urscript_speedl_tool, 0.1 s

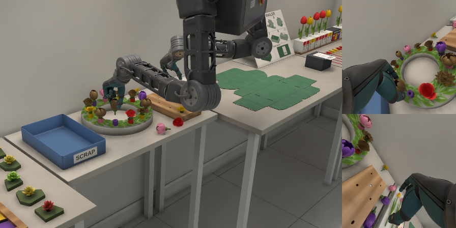R 41 720 1954, 34 87 37, -72 0 69, 47, tips 15 4 125, 15 89 125, 6 44 75, -10 41 66. L -188 738 1643, 0 100 0, 69 0 -73, 16, tips 15 -26 124, 15 -70 125, 6 -44 63, -10 -42 56. Base. Camera 866, 2 43 90, 100 -4 0

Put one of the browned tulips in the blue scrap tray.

speedl(in_tool([0.000, 0.000, 0.000, 0.00, 0.00, 0.00]), a=5) # right
rq_move(129) # right
set_thumb([0.000, 0.000, 0.000]) # right
set_index([0.000, 0.000, 0.000]) # right
set_middle([0.000, 0.000, 0.000]) # right
set_ring([0.000, 0.000, 0.000]) # right
speedl(in_tool([-0.102, -0.015, -0.010, 0.01, 0.04, 0.13]), a=5) # left
rq_move(252) # left
set_thumb([-0.006, 0.024, 0.010]) # left
set_index([-0.006, -0.025, 0.010]) # left
set_middle([0.000, 0.000, 0.000]) # left
set_ring([0.000, 0.000, 0.000]) # left
set_base([0.000, 0.000, 0.00])
